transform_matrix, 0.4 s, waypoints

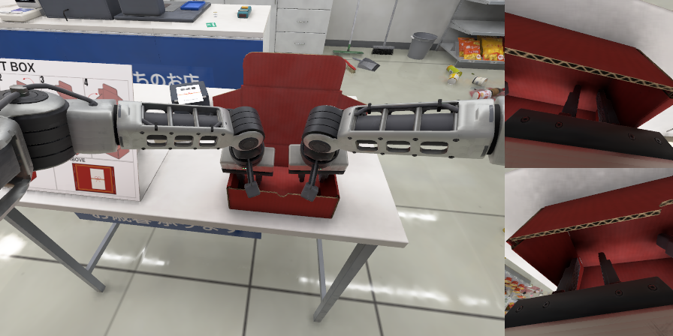R 531 -74 843, 38 -7 -92, -3 100 -9, 36. L 526 74 817, 30 0 -95, -3 100 -1, 30. Base. Head 8 45. Camera 117 12 1269, 70 10 -71, 14 -99 0
right matrix: -0.926 -0.033 0.376 0.531 -0.066 0.995 -0.074 -0.074 -0.372 -0.093 -0.924 0.843; gripper: 0.036
left matrix: -0.953 -0.026 0.302 0.526 -0.027 1.000 0.001 0.074 -0.302 -0.007 -0.953 0.817; gripper: 0.030
base: 0.000 0.000 0.000
head: 0.139 0.787

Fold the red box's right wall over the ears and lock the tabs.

right matrix: -0.893 -0.023 0.450 0.532 -0.044 0.998 -0.036 -0.096 -0.448 -0.052 -0.893 0.819; gripper: 0.032
left matrix: -0.956 -0.028 0.291 0.525 -0.028 1.000 0.004 0.076 -0.291 -0.004 -0.957 0.803; gripper: 0.029
head: 0.137 0.786
